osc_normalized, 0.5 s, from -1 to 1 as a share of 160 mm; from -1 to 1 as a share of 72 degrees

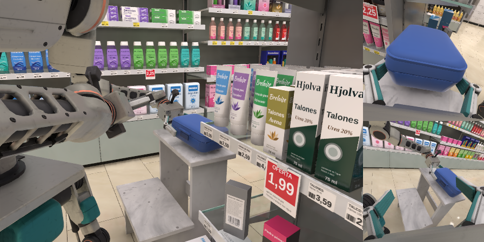R 343 199 322, -27 93 -25, 82 36 45, 144. L 402 566 173, 78 -51 -35, -55 -84 0, 135. Camera 716 -381 494, -33 90 -27, 94 35 0

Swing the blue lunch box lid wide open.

[0.045, -0.047, -0.077, 0.089, 0.195, -0.210, -1.00, 0.000, 0.000, 0.000, 0.000, 0.000, 0.000, -0.74]
